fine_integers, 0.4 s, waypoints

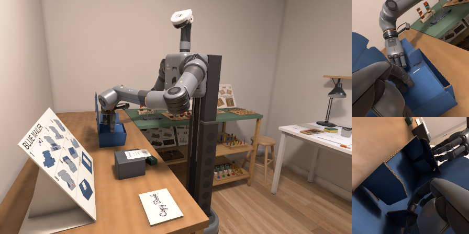R 506 -192 46, 43 -1 -90, 9 100 3, 0, tips 18 37 107, 24 51 108, 6 45 64, -14 43 56. L 481 34 112, -1 -10 -100, 1 100 -10, 58, tips 17 -10 123, 27 -84 125, 6 -84 124, -13 -40 67. Base. Camera 551 1112 452, -37 -89 -25, -93 37 4
50621,-19195,4641,1266,26948,153,0,1751,3678,10700,2426,5066,10843,560,4494,6382,-1358,4299,5614,48115,3406,11187,-90,-31297,1539,5763,1690,-974,12348,2694,-8398,12462,560,-8376,12411,-1310,-4027,6682,0,0,0

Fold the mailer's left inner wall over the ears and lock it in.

50688,-19240,4144,1246,27014,107,0,2128,5202,10072,2327,3388,9373,560,4496,6372,-1342,4255,5651,48215,2602,8507,-105,-31349,872,5788,1701,-962,12348,2680,-8400,12438,560,-8381,12406,-1315,-4026,6707,0,-1,-1
